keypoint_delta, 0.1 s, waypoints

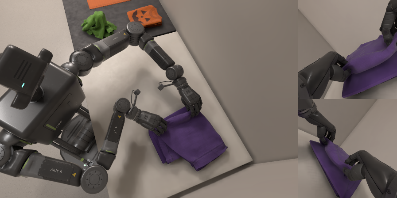R 75 819 231, 52 83 -22, 76 -56 -32, 1, tips 21 45 121, 25 62 126, 5 60 125, -13 55 122, -27 55 109. L 228 820 306, 29 83 -48, -43 56 71, 2, tips 16 -45 122, 20 -62 126, 3 -60 126, -13 -56 123, -28 -55 109. Base. Camera 1682, 1 91 42, 100 -2 0

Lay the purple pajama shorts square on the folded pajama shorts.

R496508506501500502494505505t499527484i495478490m500489495r500498499l500500500 L497508506499498499496504505t504471484i500523491m501511495r501508496l500499500 B500500500
